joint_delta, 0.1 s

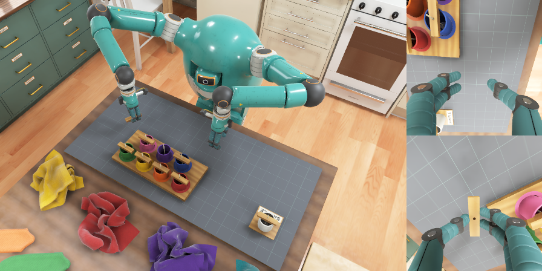R joints 129 69 -107 113 107 -70 -1, 458 -183 91, 2 -1 -100, 43 90 0, 13, tips 0 -15 146, 12 15 147, -12 15 147. L joints 122 82 -85 116 111 -90 59, 427 233 172, 0 1 -100, -100 1 0, 45, tips 0 31 146, 12 -31 147, -12 -30 147. Torso joints 433. Base. Camera 1129 569 1207, -52 -31 -79, -51 86 1

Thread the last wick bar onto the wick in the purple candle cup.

R519454512467523484605487t500509497i500493498m500492497 L499500500500500500500499t500500500i500500500m500500500 B500500500
